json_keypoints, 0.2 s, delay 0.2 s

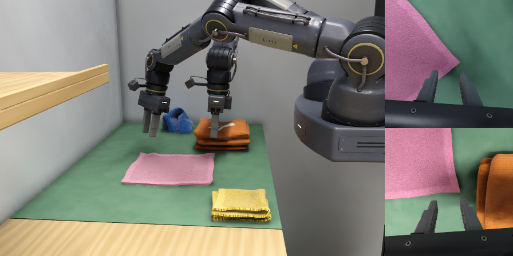R 412 -107 866, 8 0 -100, 1 -100 0, 36. L 619 -109 865, 19 5 -98, 69 -72 9, 34. Base. Camera 336 1107 1192, 11 -96 -25, -99 -11 -2
{"right": {"points": [402.4, -107.6, 985.7, 412.1, -79.5, 866.2, 412.7, -135.2, 866.1]}, "left": {"points": [595.7, -115.5, 982.8, 637.2, -128.7, 867.7, 600.0, -89.6, 862.6]}, "base": [0.0, 0.0, 0.000]}

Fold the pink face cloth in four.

{"right": {"points": [402.5, -104.8, 989.9, 411.1, -76.5, 870.4, 411.2, -132.2, 870.2]}, "left": {"points": [597.3, -109.0, 987.8, 631.9, -129.4, 871.5, 607.0, -81.4, 868.3]}, "base": [0.0, 0.0, -0.001]}
